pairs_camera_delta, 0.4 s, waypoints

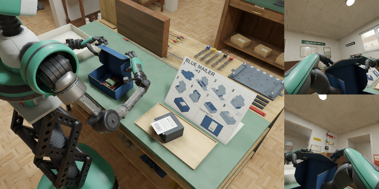R -90 -189 1349, -56 -22 80, 19 -97 -14, 73, tips 15 3 125, 24 91 126, 7 91 125, -10 40 66, -22 39 59. L -246 -279 1436, 81 59 0, -55 75 37, 74, tips 14 -2 124, 24 -91 125, 6 -91 125, -10 -40 66, -21 -39 60. Base. Camera 1847, 0 -71 -71

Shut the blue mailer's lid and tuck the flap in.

R: position x=-9 y=+10 z=-3 rotation rx=+4.5 ry=+1.8 rz=-2.5 grip=-8 thumb thumb_x=+1 thumb_y=+4 thumb_z=+0 index index_x=+0 index_y=-3 index_z=-1 middle middle_x=+0 middle_y=-5 middle_z=+0 ring ring_x=+0 ring_y=+0 ring_z=+0 little little_x=+0 little_y=+0 little_z=+0 | L: position x=-8 y=+11 z=-2 rotation rx=+4.0 ry=+3.5 rz=-2.1 grip=-14 thumb thumb_x=+1 thumb_y=-11 thumb_z=+0 index index_x=+0 index_y=+5 index_z=+0 middle middle_x=+0 middle_y=+5 middle_z=+0 ring ring_x=+0 ring_y=-1 ring_z=-1 little little_x=+0 little_y=+0 little_z=+0 | base forward=+0 left=+0 turn_left=+0.0
